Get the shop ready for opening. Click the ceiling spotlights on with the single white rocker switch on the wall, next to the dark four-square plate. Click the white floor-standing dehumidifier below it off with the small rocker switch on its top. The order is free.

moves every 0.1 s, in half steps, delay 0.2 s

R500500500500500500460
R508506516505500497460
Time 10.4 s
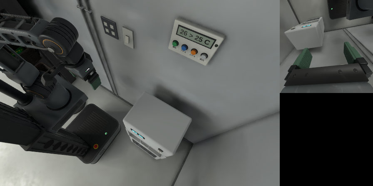C562 R448610324500600501417500556094e366570342

R521516540510500492460
R534528566517500488460
R543534586524500485460
R547538595527500482460
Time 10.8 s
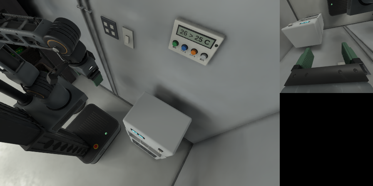C562 R451612330504600506417500556078e366570341

R551538598527500480460
R550538600527500480460
R550538600527500480460
R549536598529500480463
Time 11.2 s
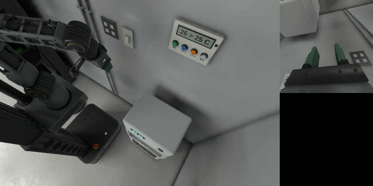C562 R461621351517596524417500556042e368570340

R549536598529500480500
R546534591525500481500
R541530580522500485500
R531522561519500488500
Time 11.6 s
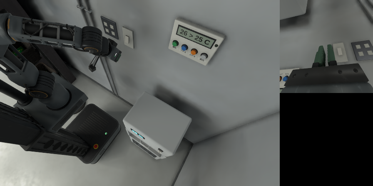C562 R472629372529586543417500556006e374570340

R522516544514500491500
R514508528508500494500
hold
hold
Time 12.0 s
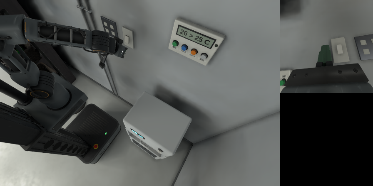C562 R478633384535578552417500556000e381570342

R500500498
hold
R499504506
R491518531
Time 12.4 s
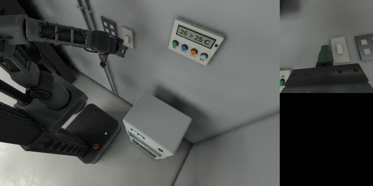C562 R478633385536577553417500556000e381570342

R486532558
R489536571
R494532568
R503522558502500499500
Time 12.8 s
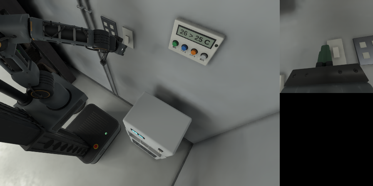C562 R476638393536577553417500556000e382570343

R512510546
R515504532
R513502522
R506500510500500500500
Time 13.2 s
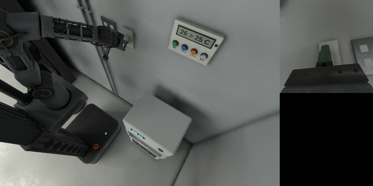C562 R477642405536577553417500556000e387571346

hold
R501498502
hold
R499498498
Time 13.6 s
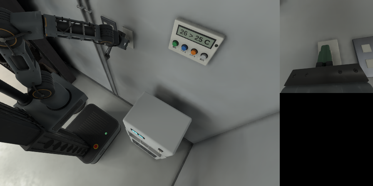C562 R478642406536577553417500556000e389572348

R491498479500502498500
R478502454502504499500
R471506423503508497500
R470514402503510497500
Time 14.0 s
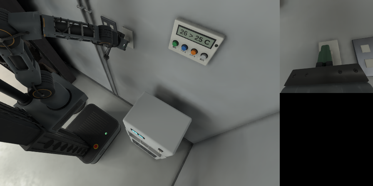C562 R477642403537576553418501557000e388571347

R474520393503510497500
R481526391503510497500
R489530391503510497500
R495532392503510497500
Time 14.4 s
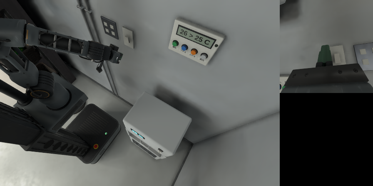C562 R471645382543574552422501563000e377570341

R499536391503510497500
R503538392501510496500
R509542393501510496500
R512542396503510497500
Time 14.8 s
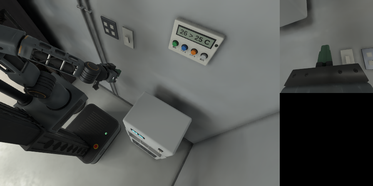C562 R470652359549571551427501568000e376570340

R515544395503510497500
R517546395503510497500
R519548395503510497500
R522548396501512496500
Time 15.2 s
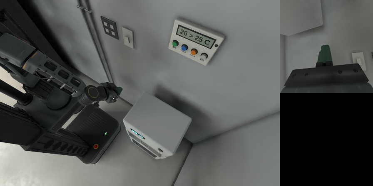C562 R473661336555568549432502573000e385571336

R526548399501512496500
R527552402503510497500
R529554402503510497500
R531554403503510495500
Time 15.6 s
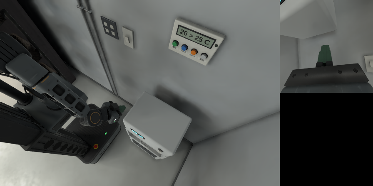C562 R478672315560566546438502578000e398576324

R533554405503510495500
R535556405503512497500
R538558408503512497500
R542558411501512496500
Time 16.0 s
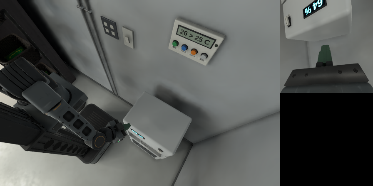C562 R485683294565562543444502583000e410586309

R545560414501512496500
R547564415503510495500
R548566419503510495500
R553568424503512497500
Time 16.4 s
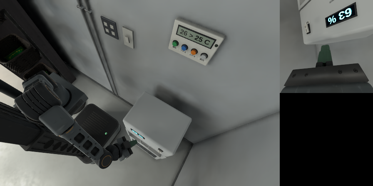C562 R494696275570560539450502587000e418601296

R558570429503512497500
R560570436503512497500
R555564449501510496500
R550554464501508496500
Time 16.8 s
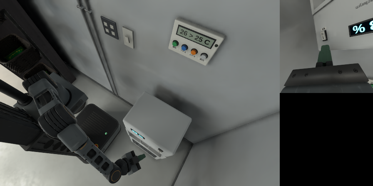C562 R506710259575556536457500590000e424622287

R540542479501506496500
R529530488500506498500
R515516495
hold
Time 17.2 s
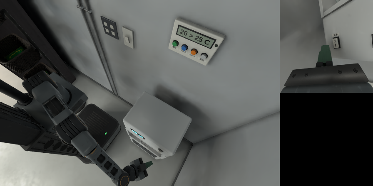C562 R516721252578554533461500592000e428643284

hold
R503502503
R514516511
R526532522
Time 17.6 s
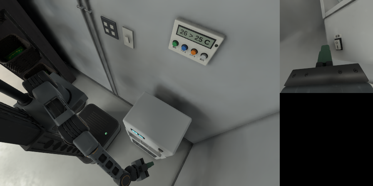C562 R517722252578554531463500593000e428647285

R531536532
R531530534
R531520534
R527512535
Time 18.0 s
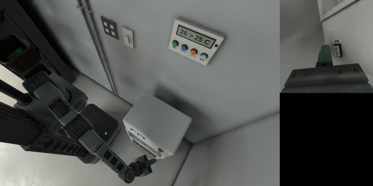C562 R522728257578554532462500593000e431653287

R522504530
R513502522
R508500510
hold
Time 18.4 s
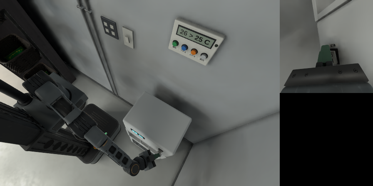C562 R528731264578554531463500593000e434655291

hold
R488492483500500498540
R471482464500500498540
R452462450500500500540
R445440448500500500540
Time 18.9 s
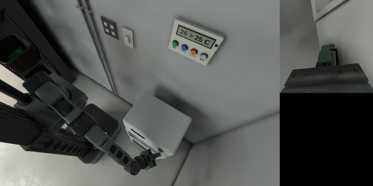C562 R527730264578554531462500593000e434655291

R443420456500500500540
R448412469500500502540
R457414482500498502540
R465426492502498500540
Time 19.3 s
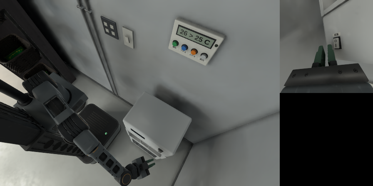C562 R516718253579553531463500593016e428641285

R476442496502500500540
R484458498500500500540
R492478500500498500540
R498494501500498500533
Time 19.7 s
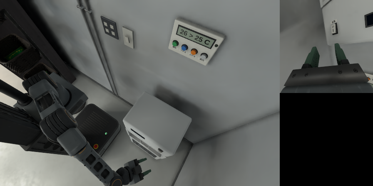C562 R509702250578554531463500593052e423625284

hold
hold
hold
hold
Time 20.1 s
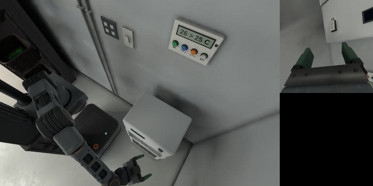C562 R508699250578554532462500593088e422623285

hold
hold
hold
hold
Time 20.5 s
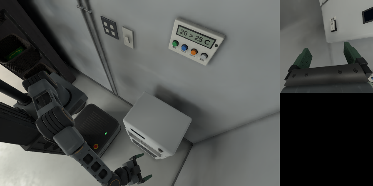C562 R508699250578554532462500593094e422623285

hold
hold
hold
hold
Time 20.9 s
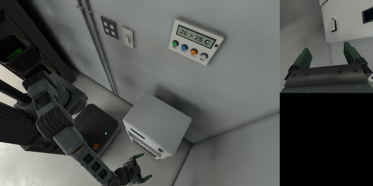C562 R508699250578554532462500593094e422623285

done
